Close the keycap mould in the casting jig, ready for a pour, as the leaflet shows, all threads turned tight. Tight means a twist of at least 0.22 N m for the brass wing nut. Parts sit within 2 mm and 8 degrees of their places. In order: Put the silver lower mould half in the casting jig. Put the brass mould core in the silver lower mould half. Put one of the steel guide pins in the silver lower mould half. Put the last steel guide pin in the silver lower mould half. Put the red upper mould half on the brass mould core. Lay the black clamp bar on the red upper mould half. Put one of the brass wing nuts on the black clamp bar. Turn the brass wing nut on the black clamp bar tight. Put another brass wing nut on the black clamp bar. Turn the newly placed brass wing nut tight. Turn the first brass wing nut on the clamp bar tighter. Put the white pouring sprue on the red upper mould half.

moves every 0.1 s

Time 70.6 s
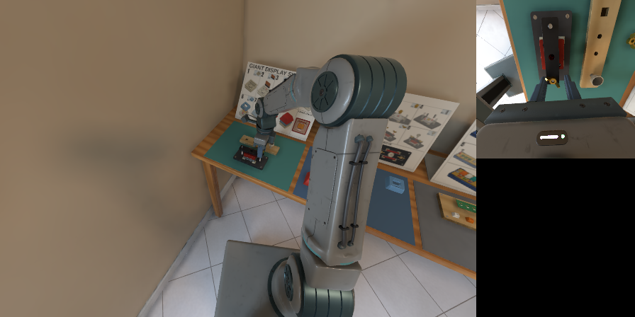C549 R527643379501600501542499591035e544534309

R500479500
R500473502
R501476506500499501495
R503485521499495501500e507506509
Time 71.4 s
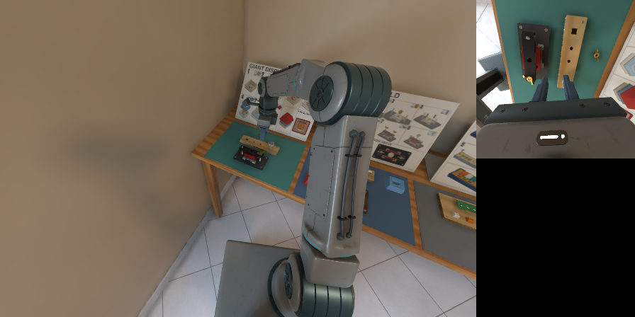C549 R530635397500600500528500596030e547541318

R509519557501488501500
R509524554501488500500
R507528548501489500500
R505528533500492500500
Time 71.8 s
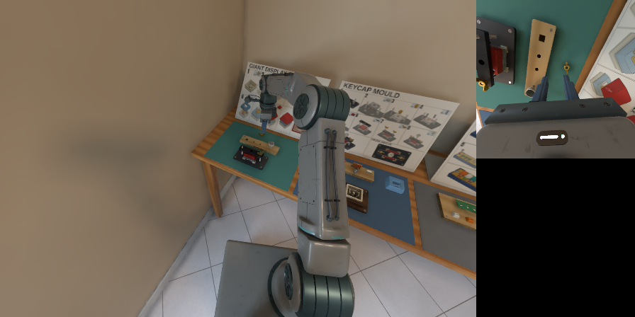C549 R534644419500600500512500599030e548560335

R503525518
R501516506501498500500
R500508502
R500502500
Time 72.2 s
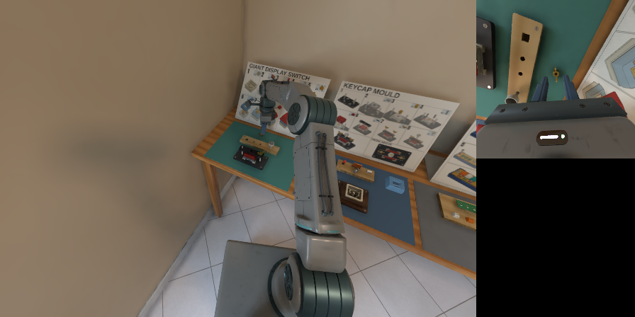C549 R534651423500600500508500600030e547568340

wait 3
R500500500
hold
hold
R498507500
R497513501500501500500
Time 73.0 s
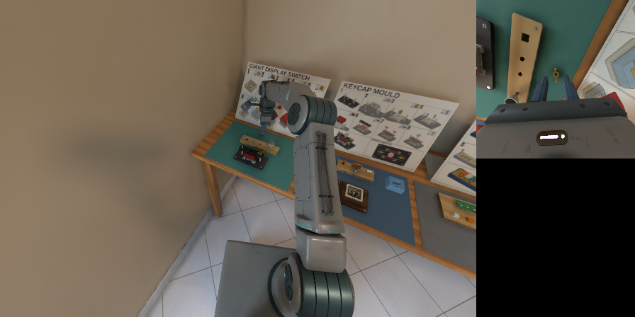C549 R534652423500600500508500600030e547568340

R497518501
R498516501
R499512500
R499506500
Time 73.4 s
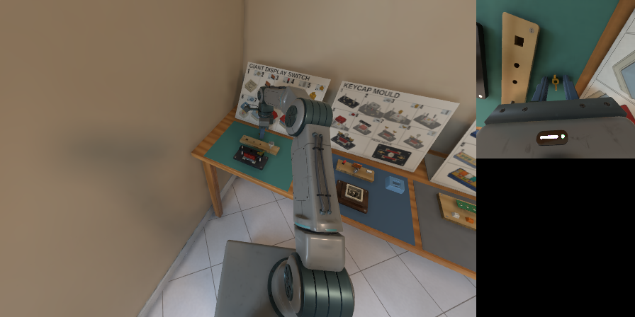C549 R533658424500600500509500600030e547571342

hold
hold
hold
R499504500499500500470
hold
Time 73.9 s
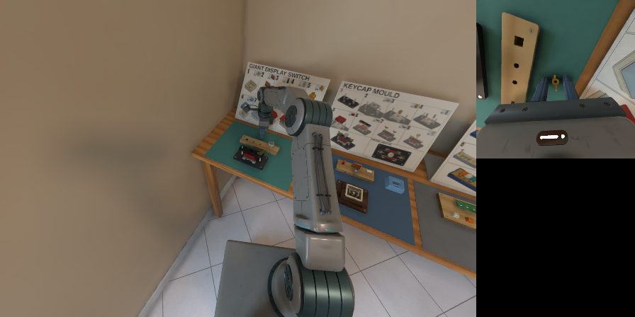C549 R533658424500600501509499600019e546571342

hold
hold
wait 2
R500495499
R499485497499497501500e504494497
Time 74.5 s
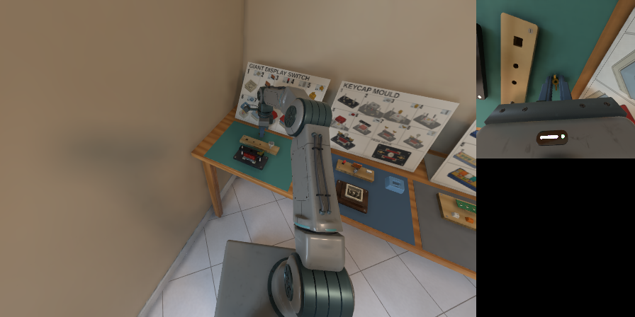C549 R533658424500600500509500600013e546571342

R494473493500489501500e505485491
R490468486500479500500e504477487
R486471482500472500500e503475485
R485477480500469500500
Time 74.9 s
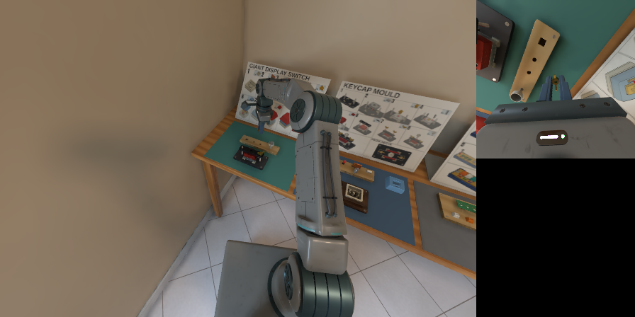C549 R530646419500600500484500599013e548563337

R485484479500468501500
R484486479500467500500
R484488479500468500500
R484490479500468500500
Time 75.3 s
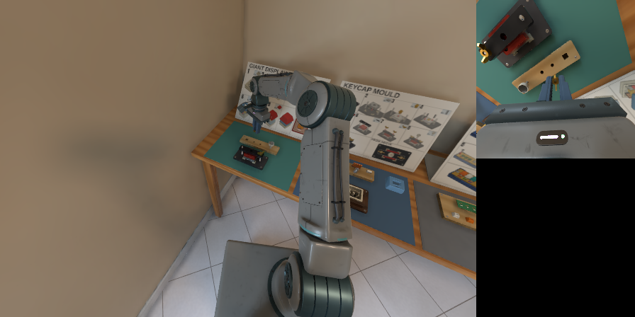C549 R523640411500600501442500582013e549555331

R485491479500468501500
R485492480500468501500
R484493480500468501500e506491491
R483495479500468500500e506492492
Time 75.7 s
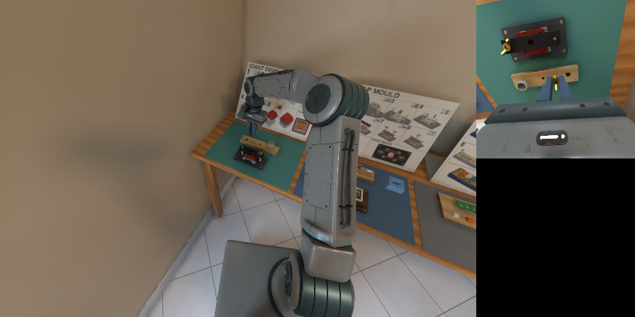C549 R517637403499600501412499548013e551549326

R484496479500468500500
R484497479500468501500
R486500481499469501500
R487503483500472500500
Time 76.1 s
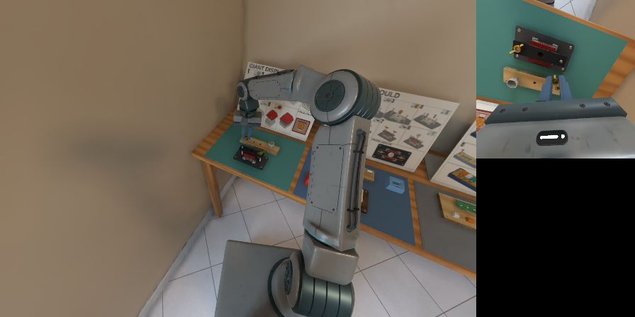C549 R510636394499600500400499505013e552546323

R491507488500481500500
R494510492500489500500
R499509497
R499506499
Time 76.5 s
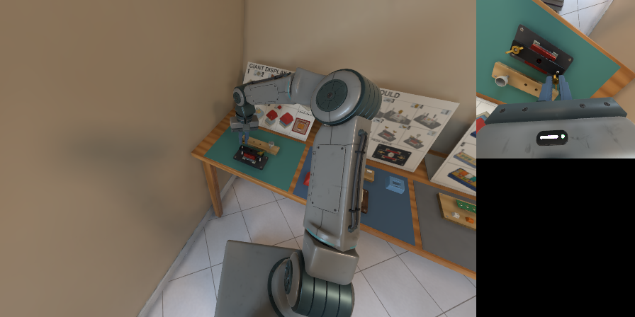C549 R507640391499600500401499486013e553547323

R500502500
hold
hold
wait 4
R498502495501499500500
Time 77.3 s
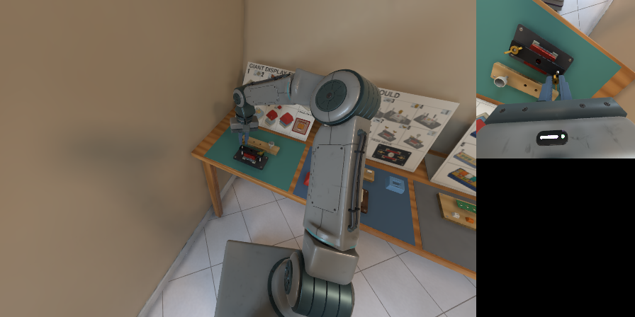C549 R507640391499600500401499486013e553547324

R496505491
R497506492
R499505497
R500504500
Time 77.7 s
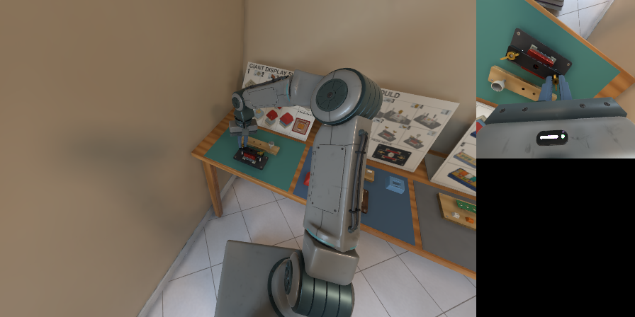C549 R506642388499600501401499485013e552546323

R500504500500501501500
R500504500500508501500
R500503500500515500500
R499504500500519500500
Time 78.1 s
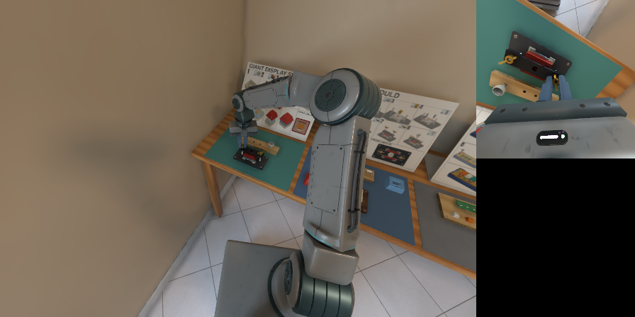C549 R506643389499600501400499495013e551546323

R499504501499520500500e496501500
R499504501499520500500e497501501
R500504501499520500500
R500504501500521500500
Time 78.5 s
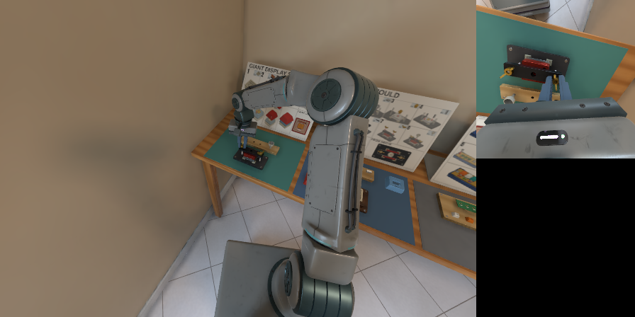C549 R506643389499600501403499522013e549545323

R500503500500520500500
R499501500500513500500
R499499500
hold
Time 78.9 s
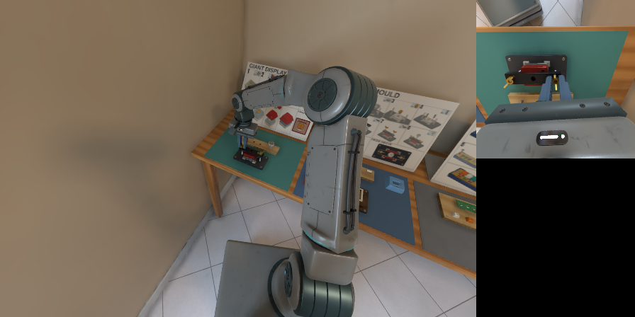C549 R506643388499600501408499540013e548544321

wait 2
R500495500
R500491501
R501491505
R502491509
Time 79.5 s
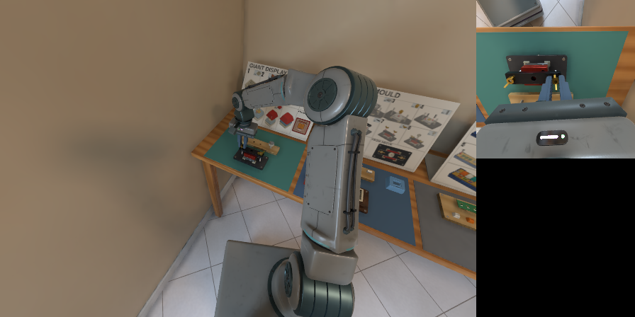C549 R506643388499600500408500540013e548544321

R503491509
R502493508
hold
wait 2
R500497504
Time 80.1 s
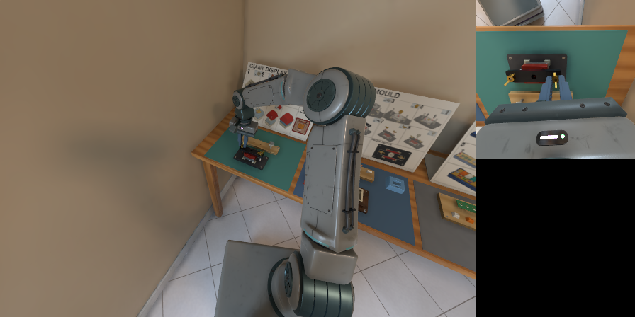C549 R507642389499600499408500540013e548545322

R499499501
hold
R500500500501500500522
R500502499
